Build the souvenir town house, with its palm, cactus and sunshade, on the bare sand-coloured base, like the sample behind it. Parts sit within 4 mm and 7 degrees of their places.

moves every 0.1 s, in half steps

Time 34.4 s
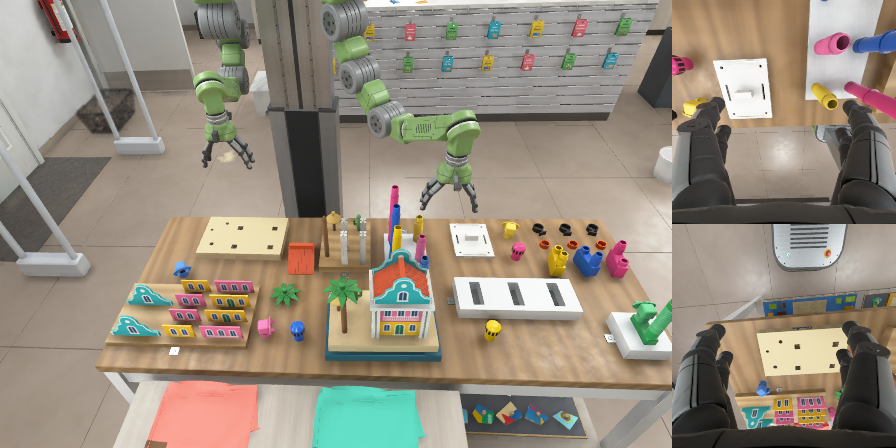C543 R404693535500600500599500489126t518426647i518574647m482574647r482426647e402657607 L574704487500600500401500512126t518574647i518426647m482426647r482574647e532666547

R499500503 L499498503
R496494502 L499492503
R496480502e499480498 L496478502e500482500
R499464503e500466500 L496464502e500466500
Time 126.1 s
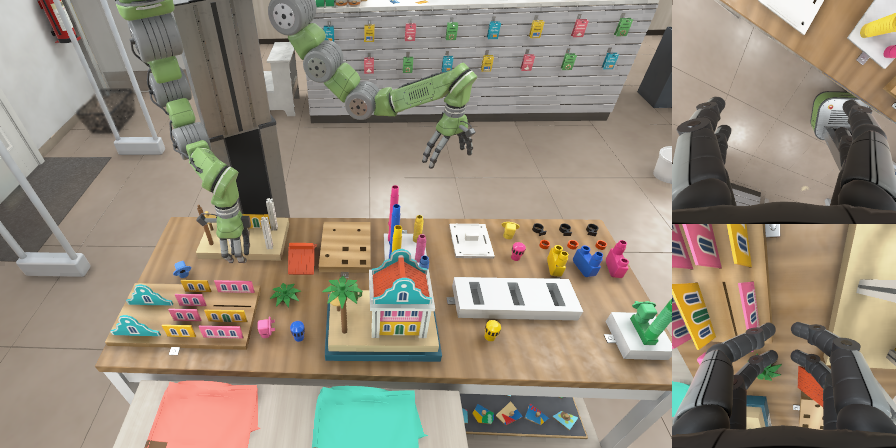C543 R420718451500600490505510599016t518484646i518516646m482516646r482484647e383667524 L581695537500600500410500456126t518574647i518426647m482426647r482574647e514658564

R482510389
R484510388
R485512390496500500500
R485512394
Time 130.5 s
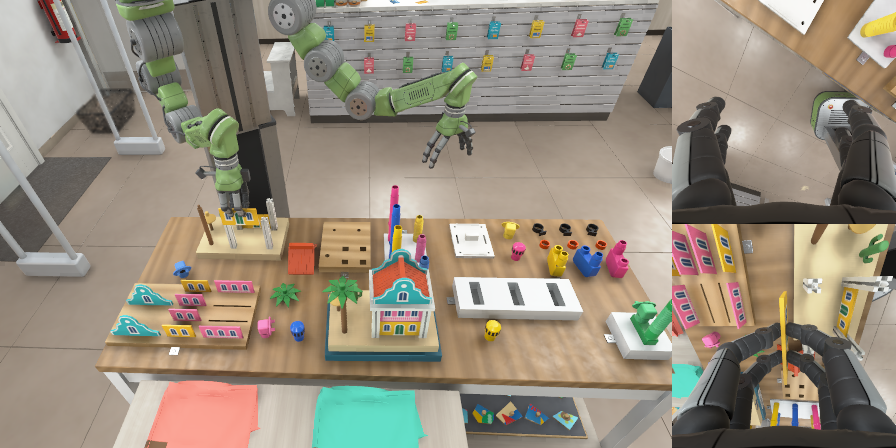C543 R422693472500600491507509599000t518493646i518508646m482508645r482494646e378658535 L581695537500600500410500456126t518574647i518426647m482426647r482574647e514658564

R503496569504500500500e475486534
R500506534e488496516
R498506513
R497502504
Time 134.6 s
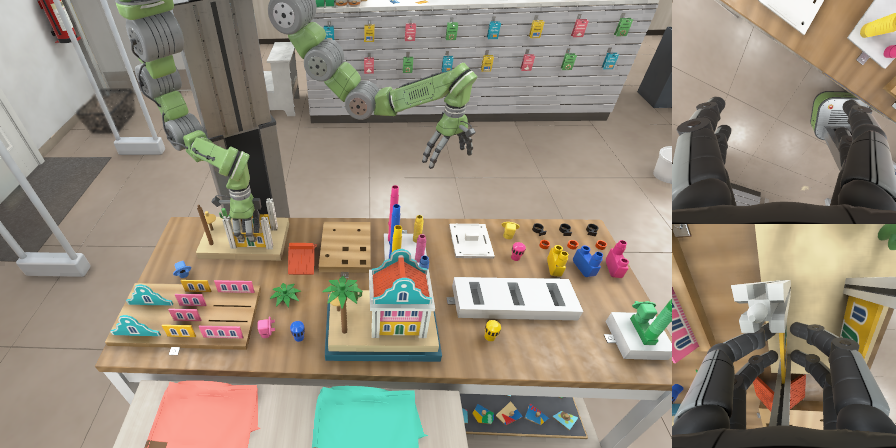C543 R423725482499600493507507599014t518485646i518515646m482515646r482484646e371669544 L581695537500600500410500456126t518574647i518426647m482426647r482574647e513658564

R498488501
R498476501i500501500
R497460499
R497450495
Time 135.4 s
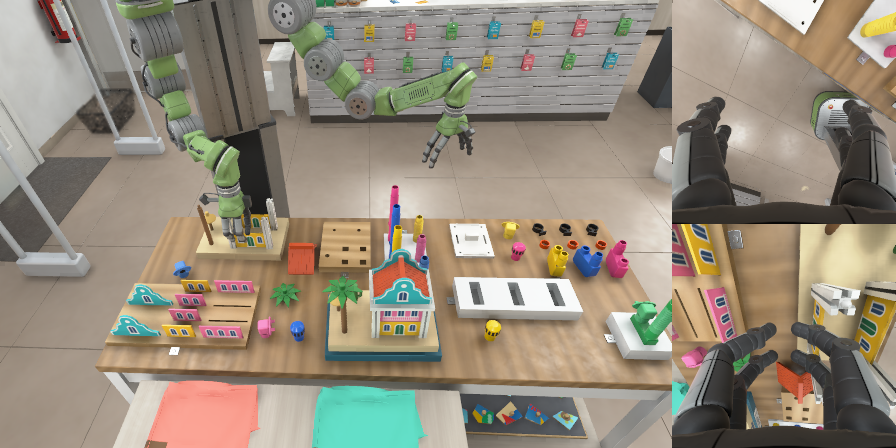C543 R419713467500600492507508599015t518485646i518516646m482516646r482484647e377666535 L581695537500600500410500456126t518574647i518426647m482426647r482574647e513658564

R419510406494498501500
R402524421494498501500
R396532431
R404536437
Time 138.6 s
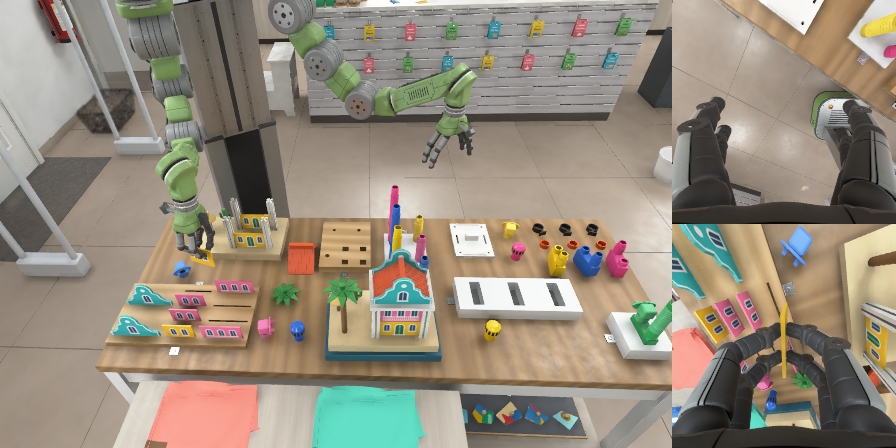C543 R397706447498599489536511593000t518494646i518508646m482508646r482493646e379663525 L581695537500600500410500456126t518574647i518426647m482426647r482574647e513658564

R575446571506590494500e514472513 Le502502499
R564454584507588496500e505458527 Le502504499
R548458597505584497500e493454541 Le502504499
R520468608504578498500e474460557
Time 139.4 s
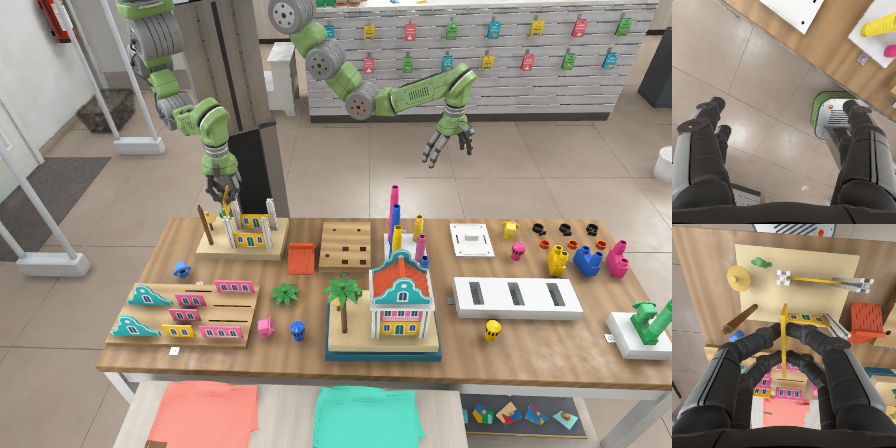C543 R410691490494600498600506501000t518494646i518508646m482508645r482493646e368653548 L581695537500600500410500456126t518574647i518426647m482426647r482574647e514658564

R484512534503516501500
R492510514
R496504505503502501500
hold
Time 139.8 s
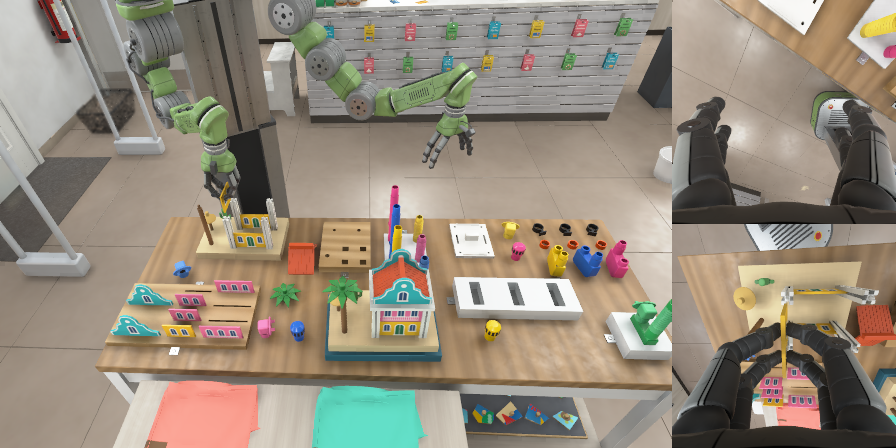C543 R409692494493600500600507494000t518494646i518508646m482508645r482493646e366653551 L581695537500600500410500456126t518574647i518426647m482426647r482574647e514658564

hold
hold
hold
hold
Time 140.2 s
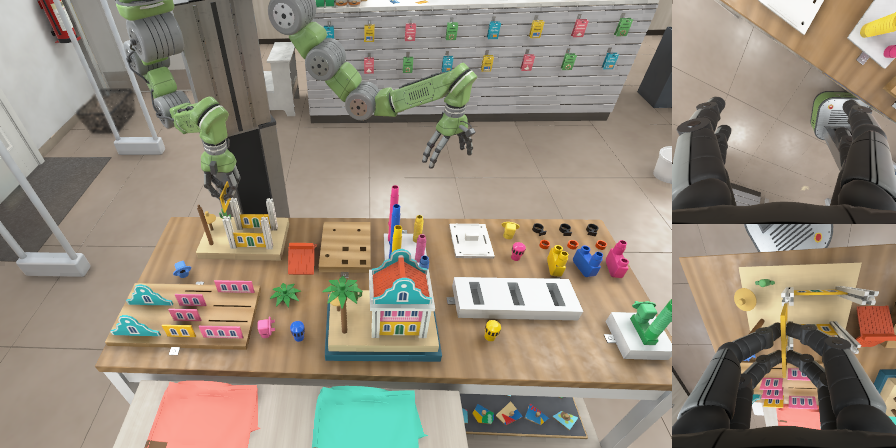C543 R408692494493600500600507494000t518494646i518508646m482508645r482493646e366653551 L581695537500600500410500456126t518574647i518426647m482426647r482574647e514658564

R497502499
hold
hold
hold
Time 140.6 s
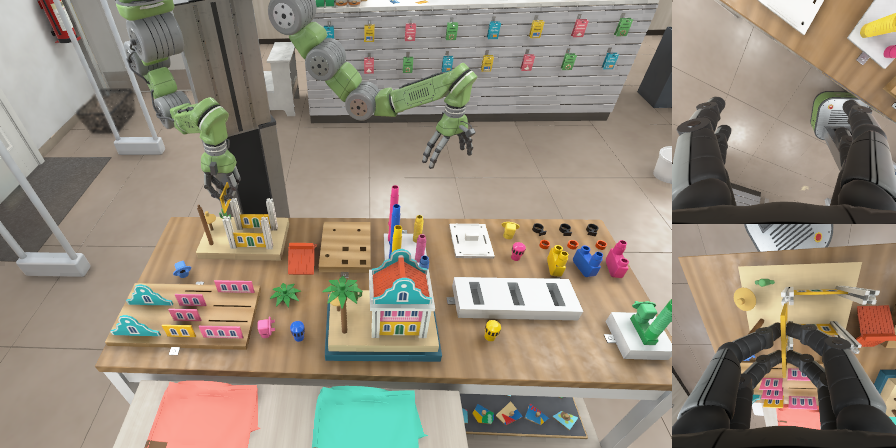C543 R408693494493600500600507494000t518494646i518508646m482508645r482493646e366654551 L581695537500600500410500456126t518574647i518426647m482426647r482574647e514658564

R499500503
R501504502
R500510500
R500514500
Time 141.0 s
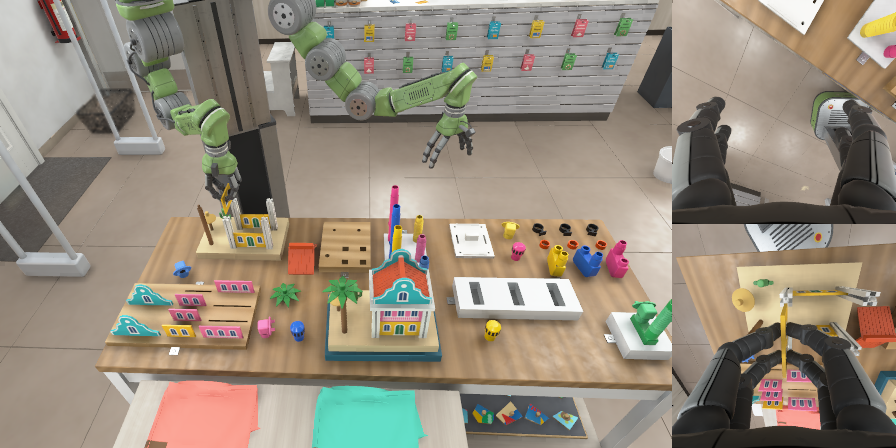C543 R409694494493600500600507494000t518494646i518508646m482508645r482493646e366654550 L581695537500600500410500456126t518574647i518426647m482426647r482574647e514658564

R497516499
R496518500
R498510501
R498502501498498501500
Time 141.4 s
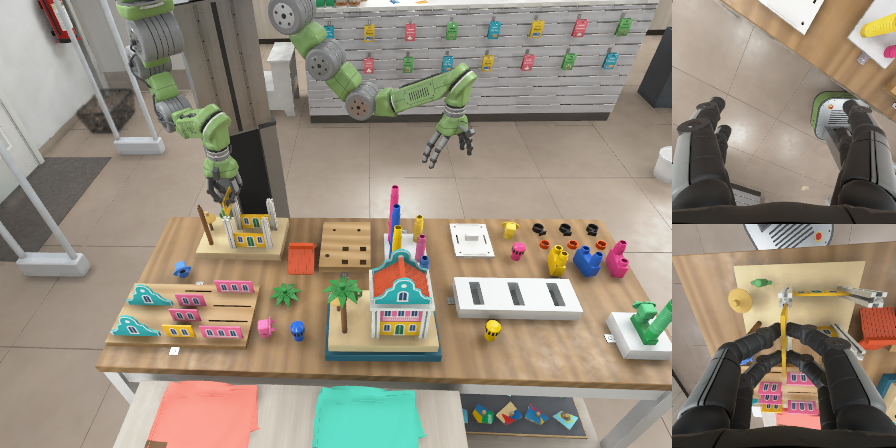C543 R409697494493600500600507494000t518494646i518508646m482508645r482493646e366657550 L581695537500600500410500456126t518574647i518426647m482426647r482574647e514658564

R496500502
R496500502500500500500
R498504501
R498530501
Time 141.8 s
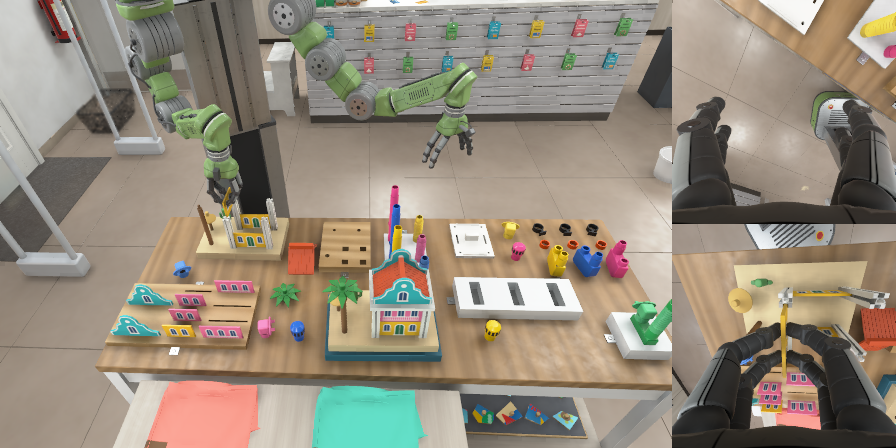C543 R409698494493600500600507494000t518494646i518508646m482508645r482493646e366657550 L581695537500600500410500456126t518574647i518426647m482426647r482574647e514658564

R497560499
R497580499
R498586501
R496578502
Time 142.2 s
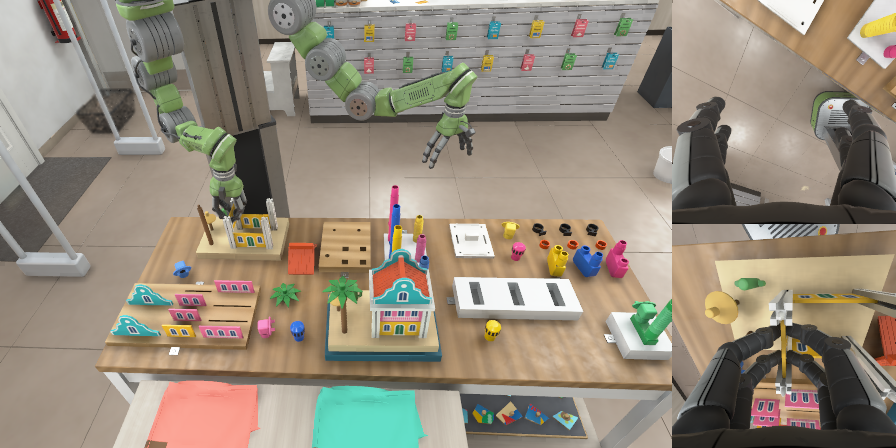C543 R409714494492600500600508494000t518494646i518508646m482508645r482493646e365667551 L581695537500600500410500456126t518574647i518426647m482426647r482574647e514658564

R496564502
R498546501
R498530501
R496516502
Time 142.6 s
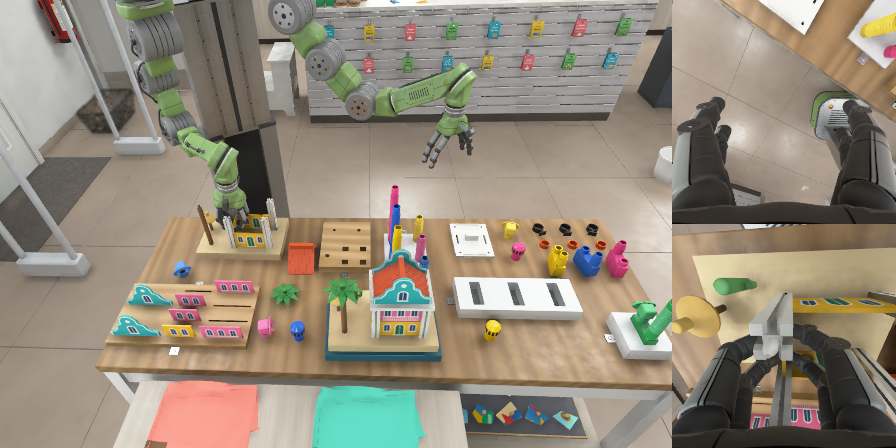C543 R409726494492600500600508494000t518494646i518508646m482508645r482493646e364670552 L581695537500600500410500456126t518574647i518426647m482426647r482574647e514658564

hold
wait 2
R498498501t500508497i500488495m500489495r500512495
R498496501t500500499i500499500m500499500r500501500
Rt500499500i500501500m500501500r500499500
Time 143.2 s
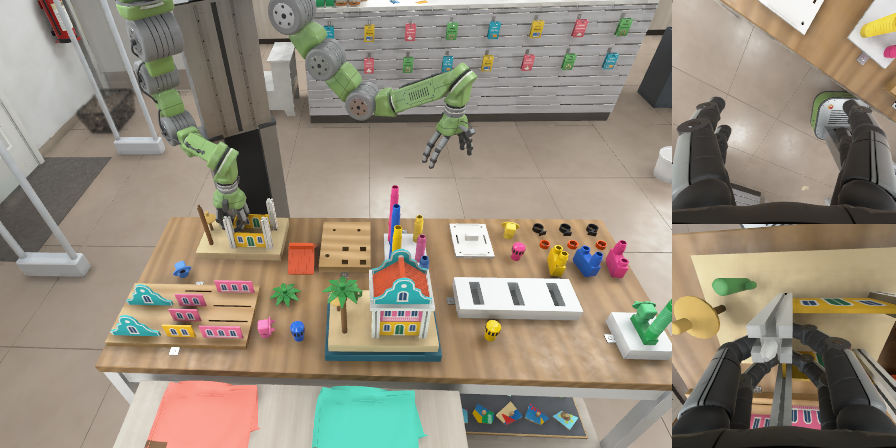C543 R409725494493600500600507494000t518493646i518508647m482508646r482493646e364670552 L581695537500600500410500456126t518574647i518426647m482426647r482574647e514658564

R498496501t500499500i500501500m500501500r500499500
Rt500499499i500502499m500502499r500498499
Rt500498499i500502499m500502499r500498499
Rt500493500i500506500m500506500r500493500
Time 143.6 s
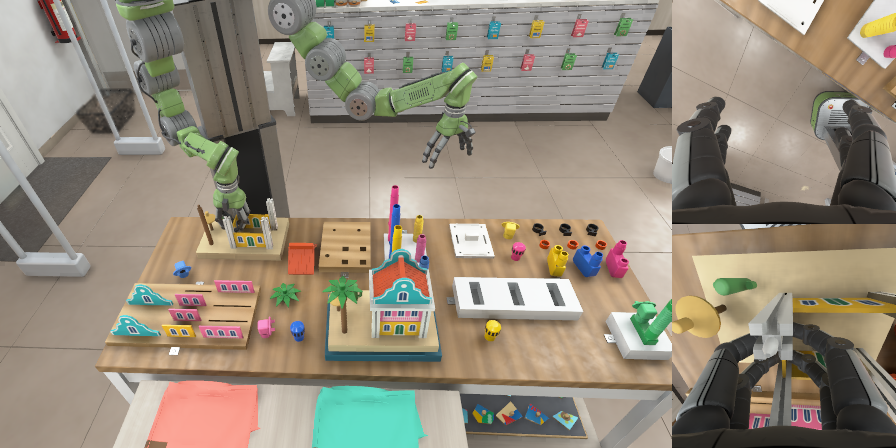C543 R409725494493600500600507494004t518491646i518511646m482511645r482490646e364670552 L581695537500600500410500456126t518574647i518426647m482426647r482574647e514658564

hold
Rm500504501
hold
hold
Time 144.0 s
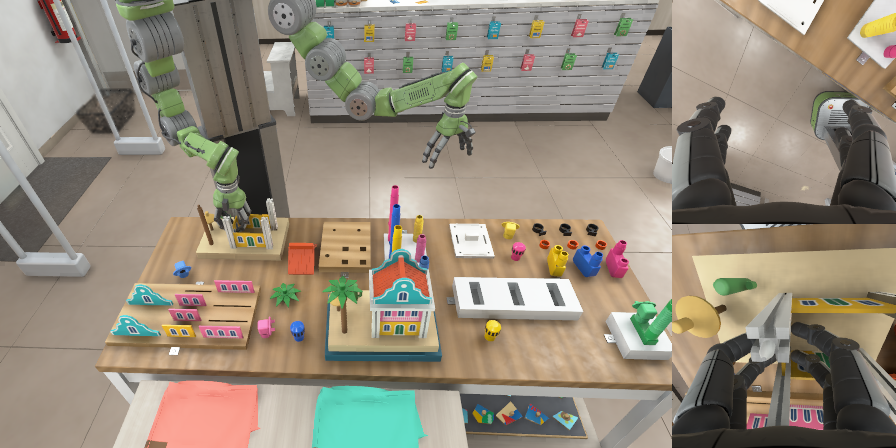C543 R409725494493600500600507494015t518484646i518516647m482515646r482484647e364670552 L581695537500600500410500456126t518574647i518426647m482426647r482574647e514658564

R496490502
R496476502
R497460499
R497446499
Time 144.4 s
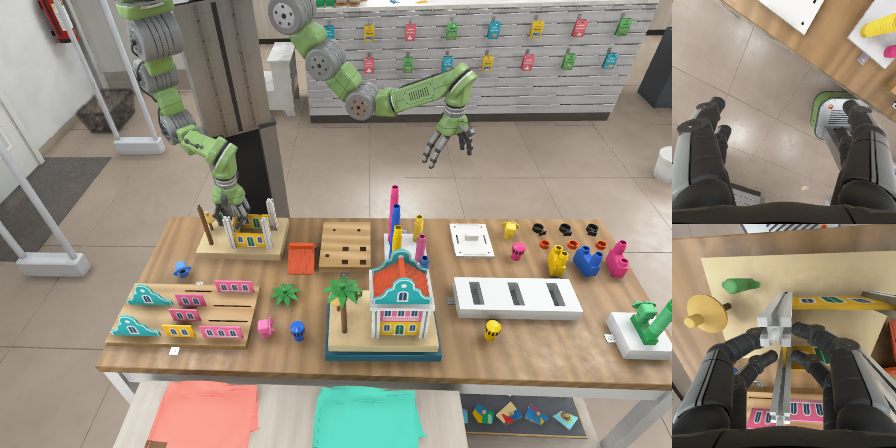C543 R409720494493600500600507494016t518484646i518516647m482516646r482484647e364669552 L581695537500600500410500456126t518574647i518426647m482426647r482574647e514658564

R498414496500498500500
R501384490500496500500e519440480 Le502500499
R505390472500490500500e528426471 Le503500501
R510414451500482500500e533432461 Le502500499
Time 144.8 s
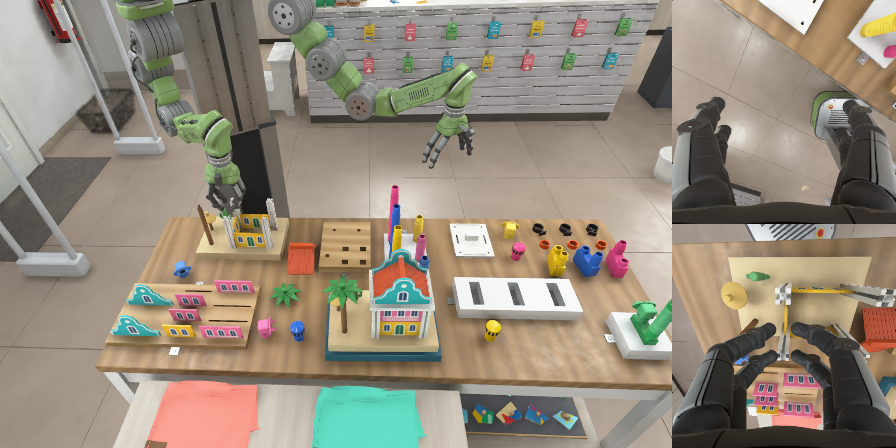C543 R410699491493600499600507498016t518484646i518516647m482516646r482484647e367658549 L581695537500600500410500456126t518574647i518426647m482426647r482574647e514659564

R511452428500472500500
R510488410500464500500
R504516395499458498500e542494436
R495534387499454498500e536502432
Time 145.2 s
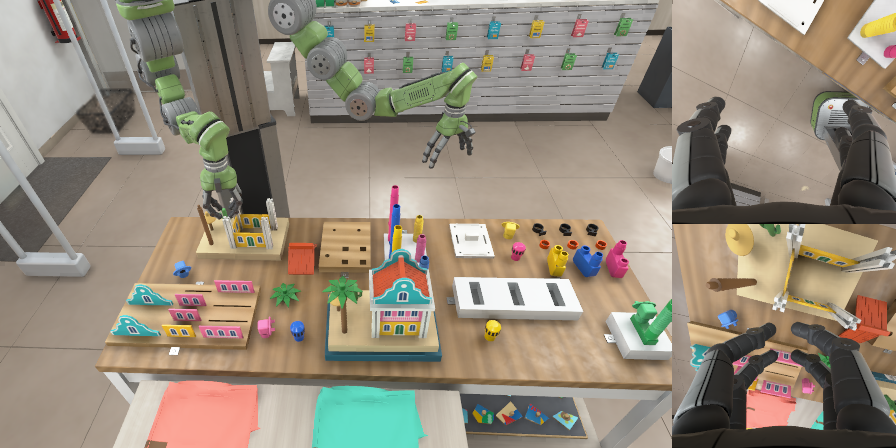C543 R412694472494600499597507524016t518484646i518516647m482516646r482484647e377652536 L581695537500600500410500456126t518574647i518426647m482426647r482574647e514659564

R481538387496452497500e529508432
R471532388495450498500
R458528391495448498500
R451528394496448500500
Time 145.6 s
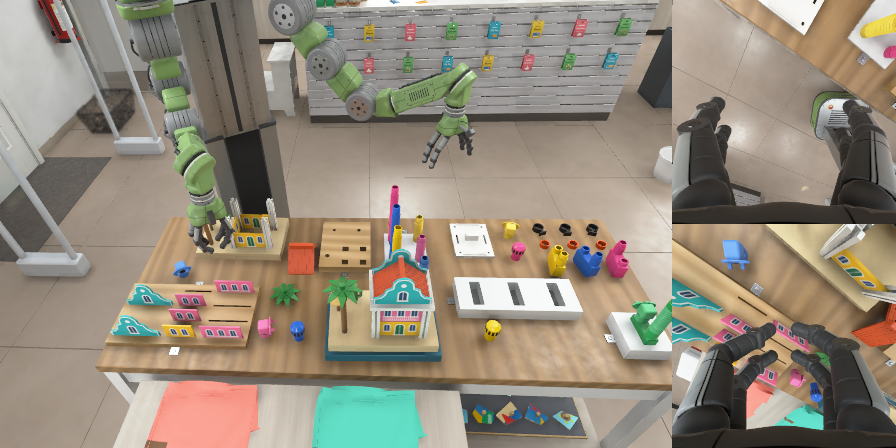C543 R407702447496600496581506558016t518484646i518516647m482516646r482484647e382653520 L581695537500600500410500456126t518574647i518426647m482426647r482574647e514659564

R447530395496446500500
R445534396494444501500
R449540398494442501500
R450546400494438501500
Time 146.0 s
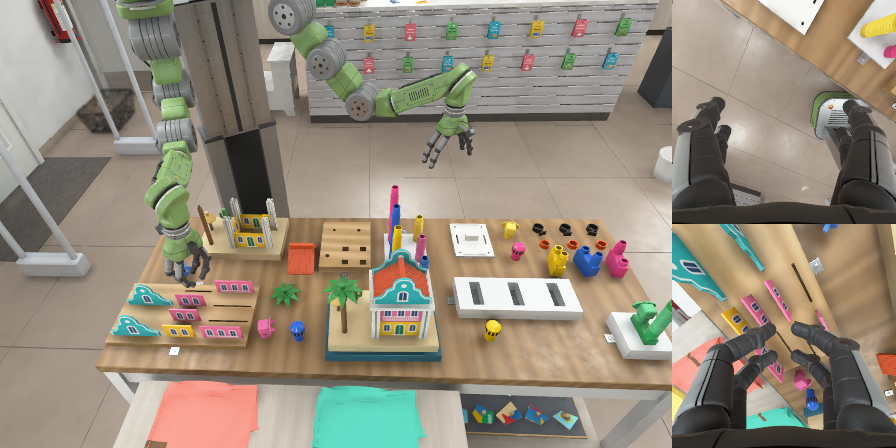C543 R397708427497600493555507583016t518484646i518516647m482516646r482484647e381651504 L581695537500600500410500456126t518574647i518426647m482426647r482574647e514659564

R453552402492436502500
R459556408490438503500
R473548435492454502500
R487538464494472501500
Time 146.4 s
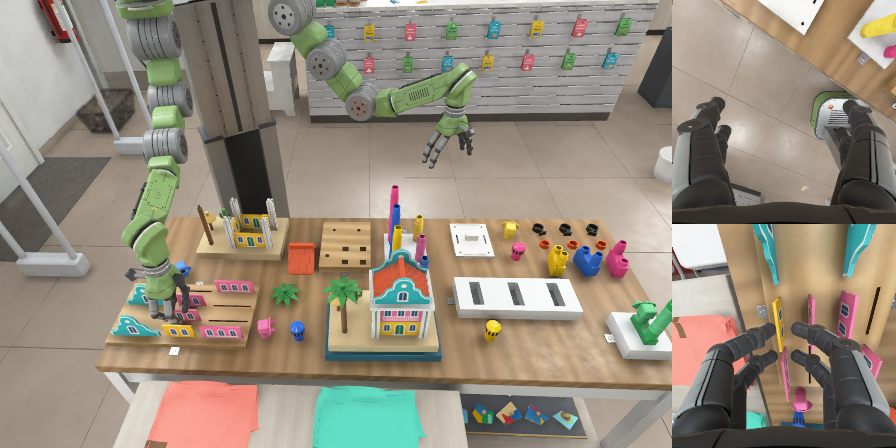C543 R388719406499599489513511599016t518484646i518516647m482516646r482484647e379648489 L581695536500600500410500456126t518574647i518426647m482426647r482574647e514659564

R494536485
R498538496
R499534503498500501500
R499526503
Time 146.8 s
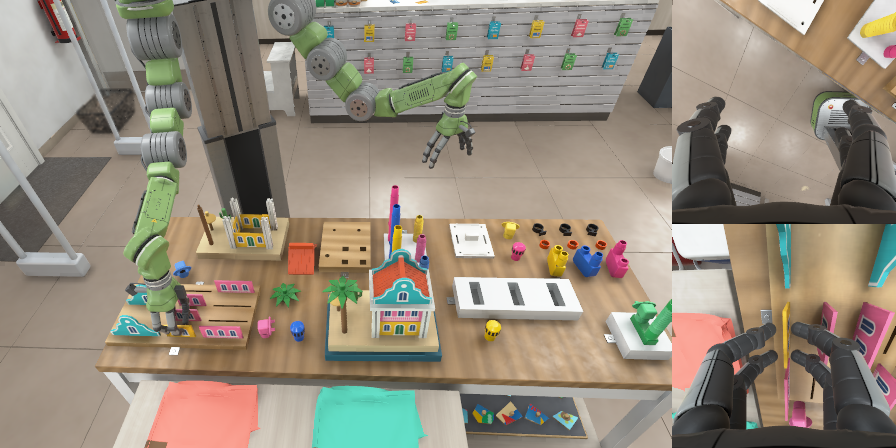C543 R387729403500599488504512599016t518484646i518516647m482516646r482484647e379649486 L581695537500600500410500456126t518574647i518426647m482426647r482574647e514659564

R498512501
R498504501
R498500501
hold
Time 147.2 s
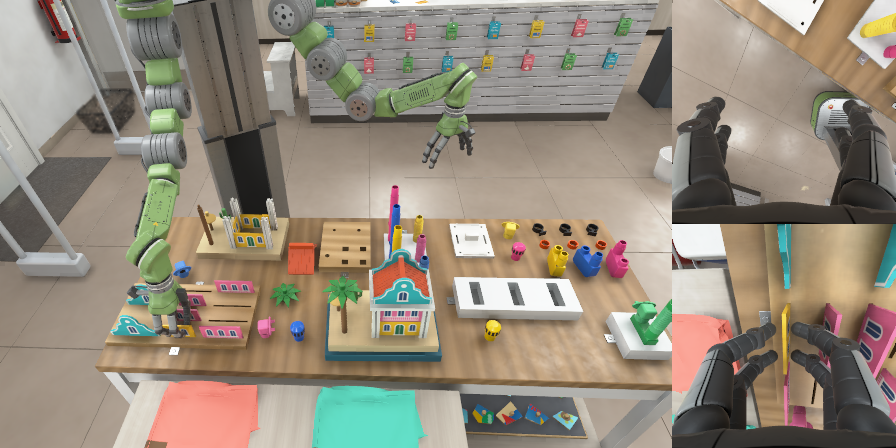C543 R387731403499599488504512599016t518484646i518516647m482516646r482484647e379650486 L581695537500600500410500456126t518574647i518426647m482426647r482574647e514659564

hold
hold
R499498503
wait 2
Rt500502500i500498500m500498500r500502500
R496502502t500504500i500495500m500496500r500505500
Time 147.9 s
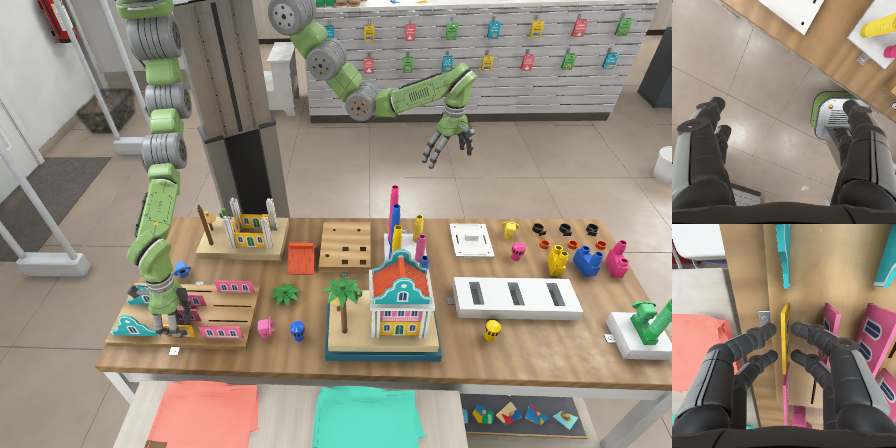C543 R387730403499599488504512599015t518484646i518516647m482515646r482484647e379650486 L581695537500600500410500456126t518574647i518426647m482426647r482574647e514659564

Rt500504500i500495500m500496500r500505500
Rt500504500i500495500m500496500r500505500
Rt500504500i500495500m500496500r500505500
Rt500504500i500495500m500496500r500505500
